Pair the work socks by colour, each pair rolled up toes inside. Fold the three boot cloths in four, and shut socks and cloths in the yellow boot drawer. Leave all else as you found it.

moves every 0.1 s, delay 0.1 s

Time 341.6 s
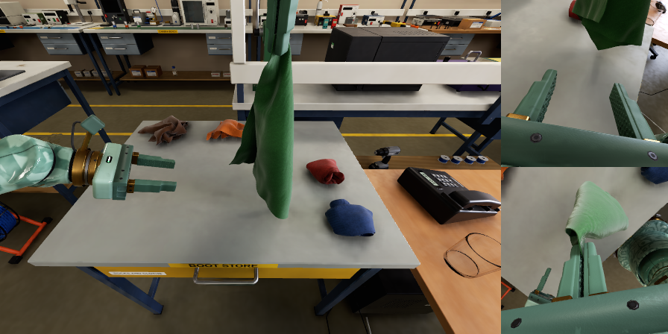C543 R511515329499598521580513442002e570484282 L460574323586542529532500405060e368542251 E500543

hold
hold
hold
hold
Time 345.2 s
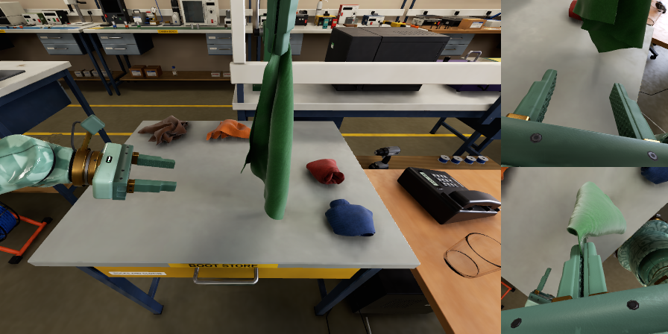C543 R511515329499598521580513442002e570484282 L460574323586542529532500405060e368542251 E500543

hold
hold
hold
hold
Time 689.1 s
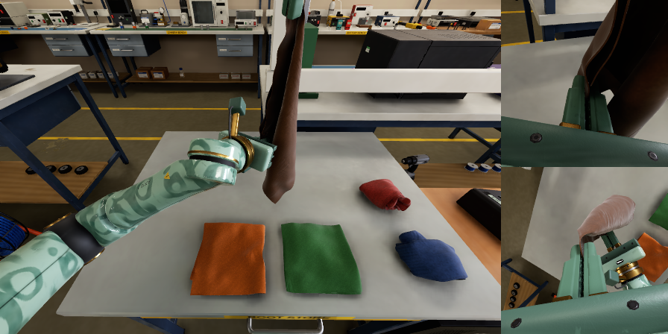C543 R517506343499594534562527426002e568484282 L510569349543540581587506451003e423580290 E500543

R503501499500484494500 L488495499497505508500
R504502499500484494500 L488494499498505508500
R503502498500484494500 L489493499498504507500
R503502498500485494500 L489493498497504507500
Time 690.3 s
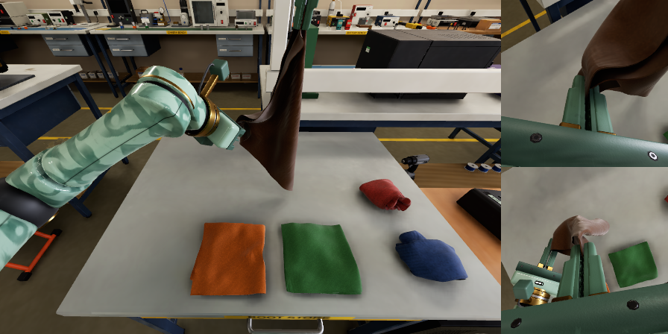C543 R521510341500594534599504489002e575491287 L494561348541564565568526431003e409558294 E500543

R502505497499484495500 L488490496497505508500
R503505497500485494500 L488490496497505508500
R503506496500485494500 L488489495497505508500
R503506495499485495500e507510505 L487488494498505508500
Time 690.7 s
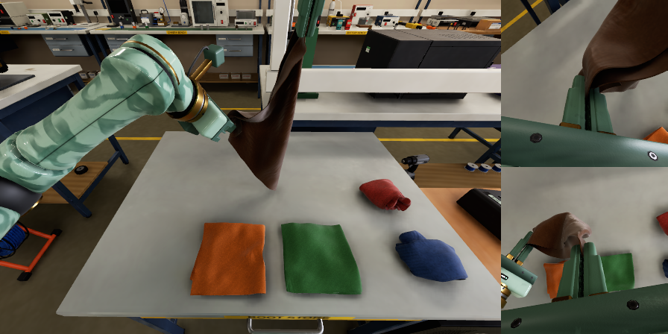C543 R522512340500594534599495513002e578494288 L489557346538571559559530425003e407551294 E500543

R503506496499484495500e507512506 L487488494498505508500
R503507496500484494500 L488489494497505508500
R503507496500484494500 L488489494497505508500
R503507495499485494500 L489489494497505508500
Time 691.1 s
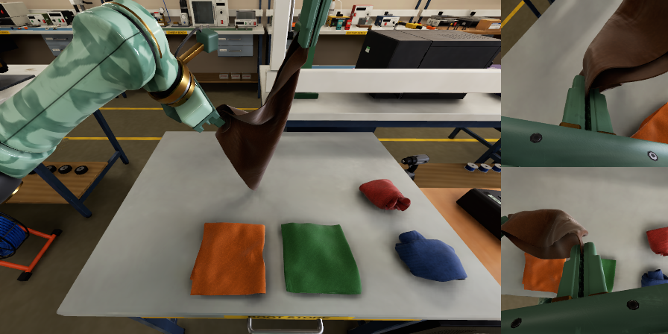C543 R524515339500594533592487536002e580498291 L483553344533578553549534420003e404543294 E500543

R503507495499485495500 L489489494497505509500
R503507496500484495500 L489489493497505509500
R503507496500484494500 L489489493497504508500
R502507495499485494500e506505500 L489490494498504508500
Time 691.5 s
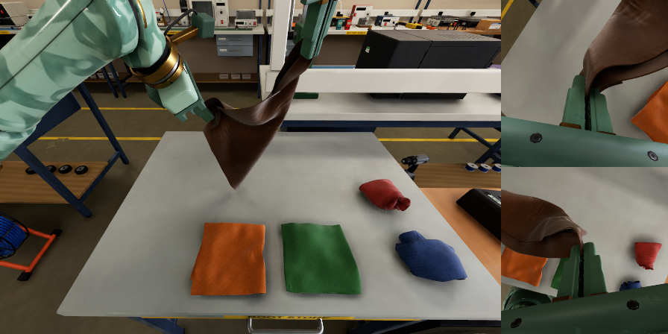C543 R525519337500594533580480557002e583502292 L478548341527584547538536415003e403536294 E500543

R502508495499485495500e506504500 L489490494498505508500
R503507495499484495500e507503499 L490490493497505507500
R503507495500484495500e507502499 L491490492497504507500
R502508494500484495500 L490490492498504508500
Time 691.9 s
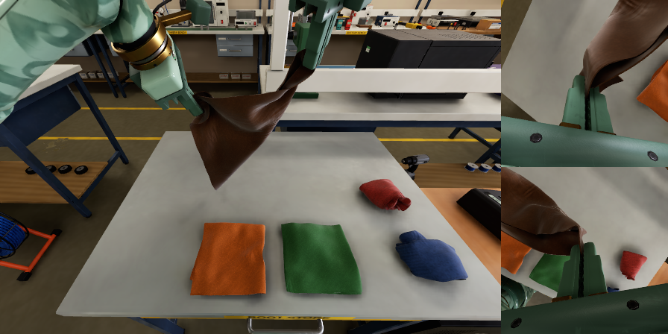C543 R526522336500595532565476572002e585502292 L474544339522588543530536412003e403531293 E500543

R502508494499484495500 L490490492498505508500
R502509495499485494500 L491491492497505507500
R502509495500485495500 L491490492497505507500
R502508494500484495500e508505499 L491490491497505508500
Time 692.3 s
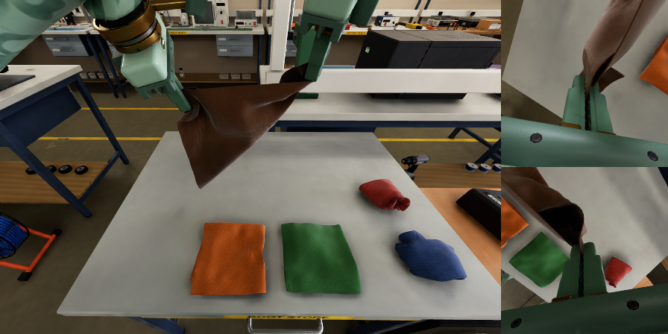C543 R527526333500595532541471587002e588507293 L469540335514592538518535408003e402522291 E500543

R503508494499484495500 L492490491497504508500
R502509494499485494500 L492491491498504507500
R502510494500485495500 L491491491498505507500
R502509494500485495500e507505499 L491491490497504507500
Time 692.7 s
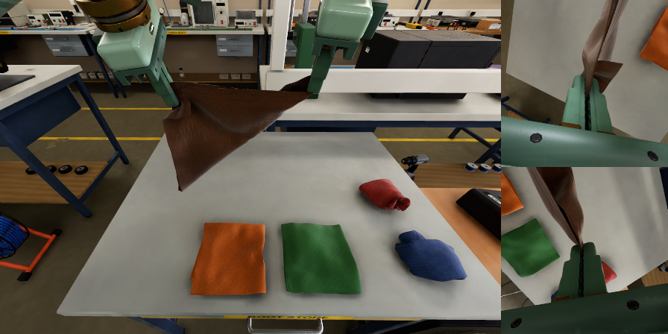C543 R528530331500595531517469594002e590510293 L466536332506594534508533406003e402516289 E500543

R503507495500488495500e506502498 L494492492498503506500
R502505496499492497500e504502499 L496494495499502505500
R501502498499496498500 L497497497
hold
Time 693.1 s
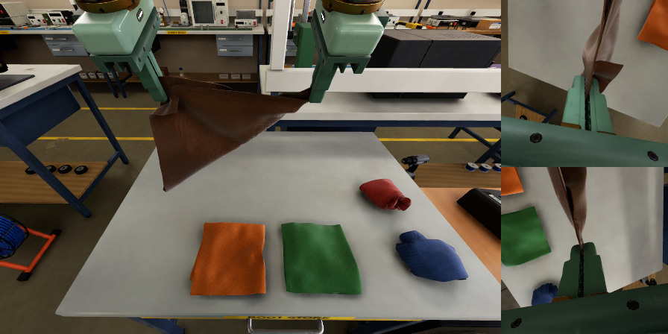C543 R528533329499595531501469595002e592510293 L464533329500595531501531405002e403512288 E500543

L498500500500500500500
hold
hold
L499499499
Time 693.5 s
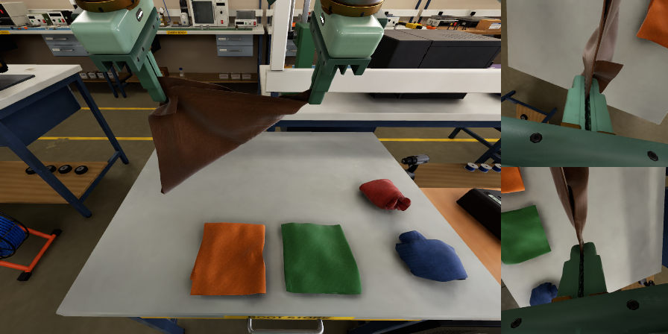C543 R528533329499595530499470595002e592510293 L463533329500595531501531405002e403512288 E500543

hold
hold
hold
hold
